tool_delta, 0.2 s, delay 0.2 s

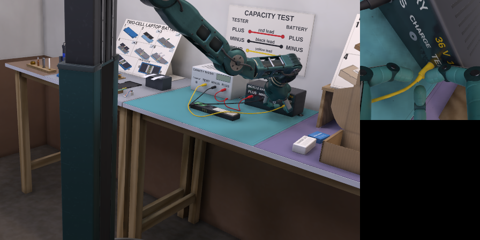R 452 468 1617, 43 75 50, 90 -33 -28, 20, tips 0 -20 137, 15 8 136, -16 9 136. Base. Camera 512, 2 32 95, 100 -7 0

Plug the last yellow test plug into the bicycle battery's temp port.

R501501476500500500512t500496499i508505501m494503500 B500500500
